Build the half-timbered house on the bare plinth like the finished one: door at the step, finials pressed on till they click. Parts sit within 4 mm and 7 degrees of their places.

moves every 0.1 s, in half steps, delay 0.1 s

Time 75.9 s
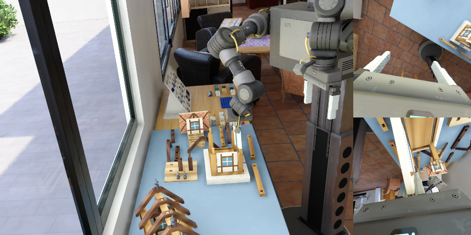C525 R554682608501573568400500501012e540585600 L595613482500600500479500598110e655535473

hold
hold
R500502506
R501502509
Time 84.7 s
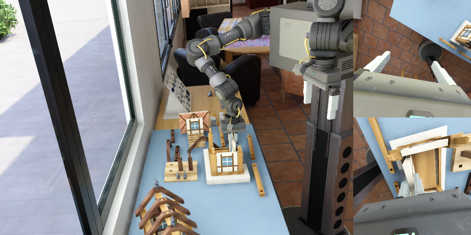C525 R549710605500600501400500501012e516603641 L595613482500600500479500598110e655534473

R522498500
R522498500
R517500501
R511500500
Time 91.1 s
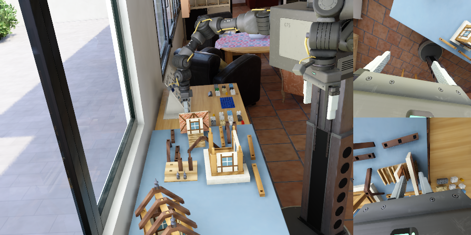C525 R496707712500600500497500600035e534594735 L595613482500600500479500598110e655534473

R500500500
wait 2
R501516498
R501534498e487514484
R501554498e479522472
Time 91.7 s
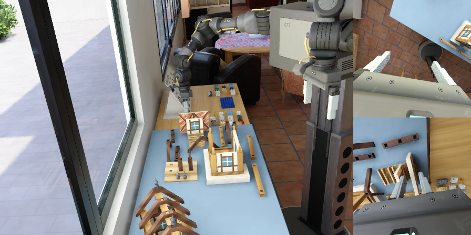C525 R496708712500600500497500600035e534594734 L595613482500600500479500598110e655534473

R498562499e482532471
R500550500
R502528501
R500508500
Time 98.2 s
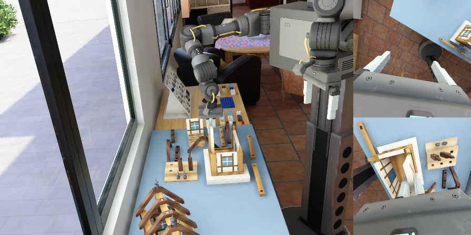C525 R524691605500600500400500502012e510591656 L595613482500600500479500598110e655534473

R500568500
R500564500
R502548501
R502530501
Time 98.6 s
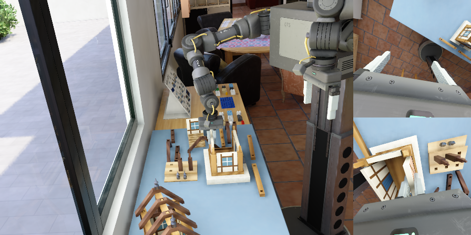C525 R524706605500600500400500502012e512601654 L595613482500600500479500598110e655534473

R500514500
R500506500
hold
hold
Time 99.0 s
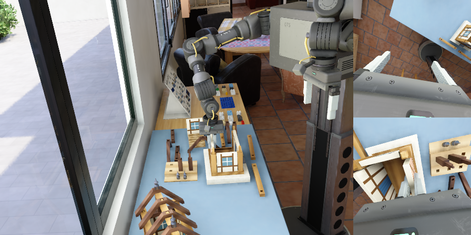C525 R524710605500600500400500502012e513604654 L595613482500600500479500598110e655534473

hold
R500500500
R500502500
R500506500
R502508501
R502508501
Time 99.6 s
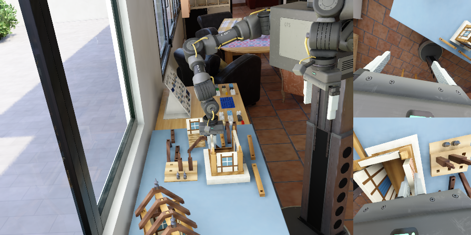C525 R524711605500600500400500502012e513605653 L595613482500600500479500598110e655534473

R502506501
R500502500
hold
hold
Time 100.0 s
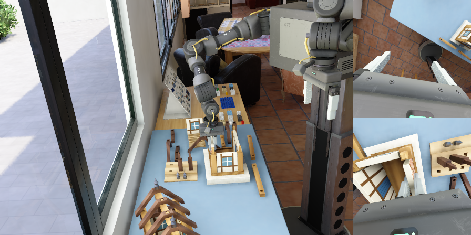C525 R524712605500600500400500502012e513606653 L595613482500600500479500598110e655534473

R500504500
R500508500
R500512500
R500510500
R501508503
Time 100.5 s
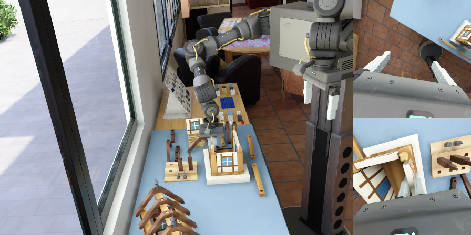C525 R524714605500600500400500502012e513607653 L595613482500600500479500598110e655534473

R501504503
hold
hold
hold
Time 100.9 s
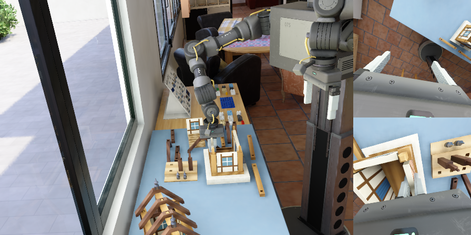C525 R524715605500600500400500502012e514608653 L595613482500600500479500598110e655534473

R500502500501500498523
hold
R500502500500500500500
hold
hold
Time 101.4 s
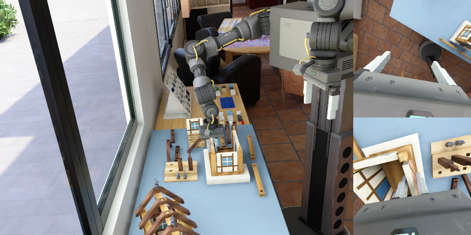C525 R524715605500600500400500502030e514608653 L595613482500600500479500598110e655534473

hold
R500488500
R500466500
R498440504
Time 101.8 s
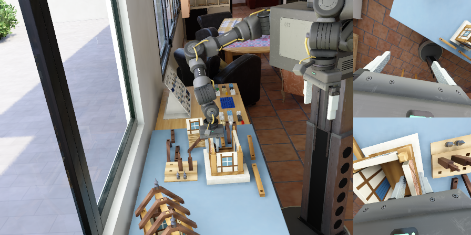C525 R524714605500600500400500502035e514608653 L595613482500600500479500598110e655534473

R499416508500502500500e483438515
R497416523500510500500e483436532
R493436543500520500500
R490460561501528498500
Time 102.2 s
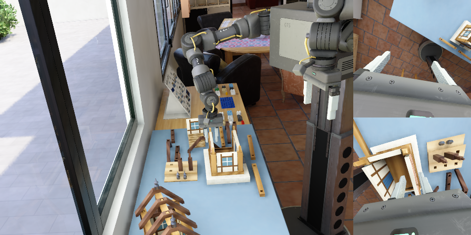C525 R523700607500600500400500504035e510597657 L595613482500600500479500598110e655535473

R486478574501534498500
R485486583500538500500
R485490587500540500500
R484490584500538500500
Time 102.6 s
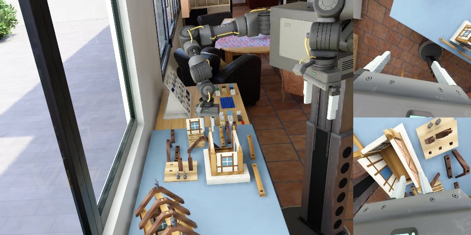C525 R521694621500600500404500527035e509593672 L595613482500600500479500598110e655534473

R484492584500538500500
R487494583502538501500
R487500583503540499500e516490580
R484506584501540498500e522494578
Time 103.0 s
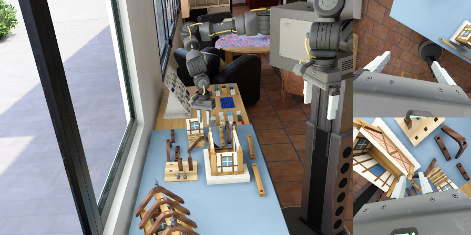C525 R518692638500600500415500552035e511592691 L595613482500600500479500598110e655534473

R485512583500538500500e525498575
R485516583500538500500
R486518585500538500500
R484518584500538500500
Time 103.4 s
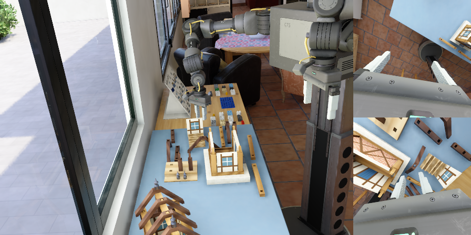C525 R514694656500600500432500573035e516591707 L595613482500600500479500598110e655534473

R484518584502538501500
R485520583502538501500
R485520583500538500500
R487526583500538500500
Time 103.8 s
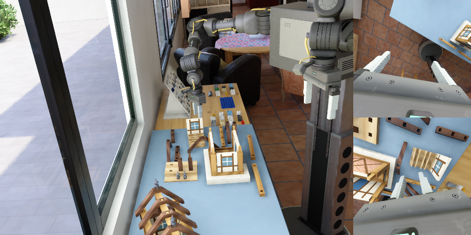C525 R511698673500600500455500589035e523592720 L595613482500600500479500598110e655534473

R485532583499540502500
R487540579500538500500
R487542573500532500500
R489538558502526501500
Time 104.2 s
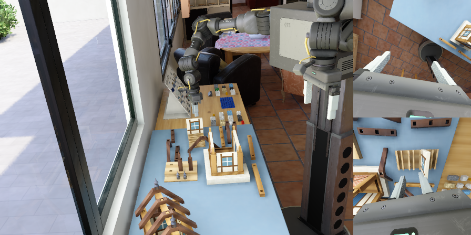C525 R508704690500600500481500598035e530594730 L595613482500600500479500598110e655534473

R493528543502520501500
R496518526500512500500
R499508513499506502500
hold
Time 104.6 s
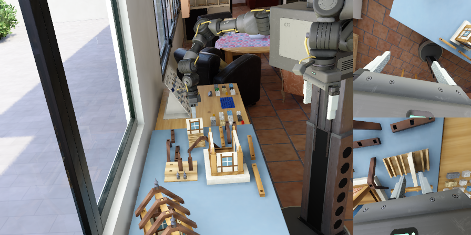C525 R506711699501600500496500600035e533596733 L595613482500600500479500598110e655534473

R500500500
hold
hold
hold
R500514500501500498500e488502486
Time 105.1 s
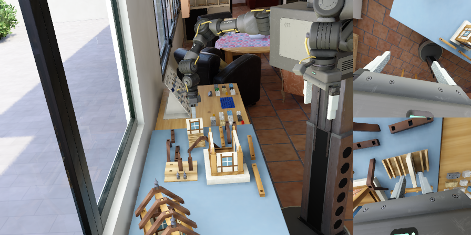C525 R506711700500600500496500600035e533597733 L595613482500600500479500598110e655534473

R501532498
R499552497
R500562500
R500548500
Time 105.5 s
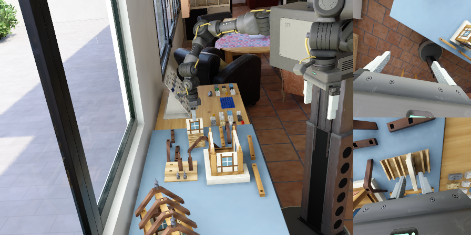C525 R506717699501600501496500600035e530599730 L595613482500600500479500598110e655534473

R500526500
hold
R502502501
hold
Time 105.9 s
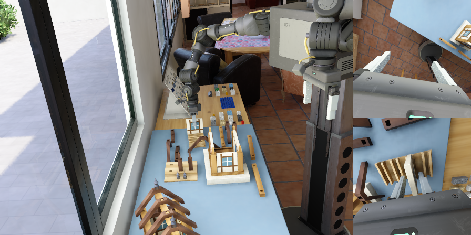C525 R506724699501600500496500600035e529604726 L595613482500600500479500598110e655534473

hold
hold
R500500500500500500466
hold
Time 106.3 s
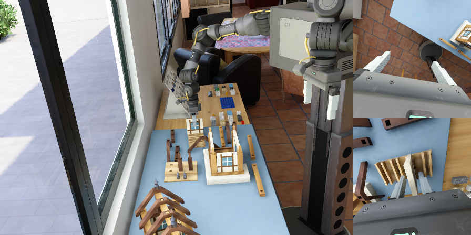C525 R506724699500600500496500600035e529604727 L595613482500600500479500598110e655534473

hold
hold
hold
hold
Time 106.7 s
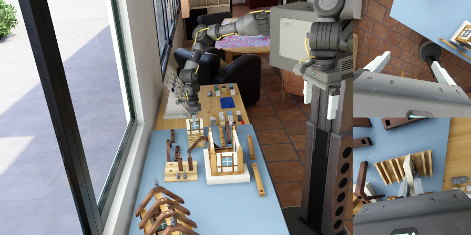C525 R506724699500600500496500600011e529604727 L595613482500600500479500598110e655534473

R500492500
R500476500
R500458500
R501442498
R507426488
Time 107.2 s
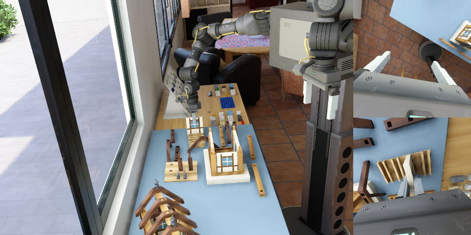C525 R506720699500600500496500600012e530601729 L595613482500600500479500598110e655534473

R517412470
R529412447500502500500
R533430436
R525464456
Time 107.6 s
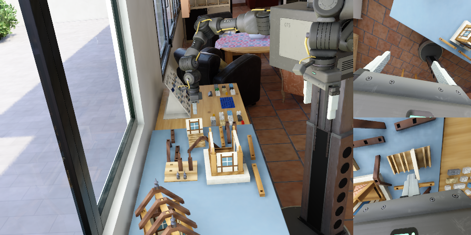C525 R509703694500600500497500600000e533593734 L595613482500600500479500598110e655534473

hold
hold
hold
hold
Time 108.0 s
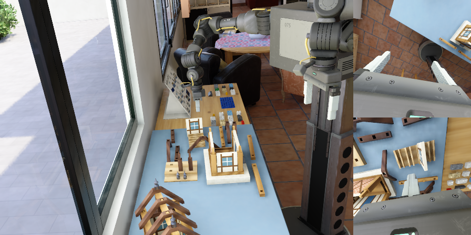C525 R512699688500600500497500600000e532592733 L595613482500600500479500598110e655534473

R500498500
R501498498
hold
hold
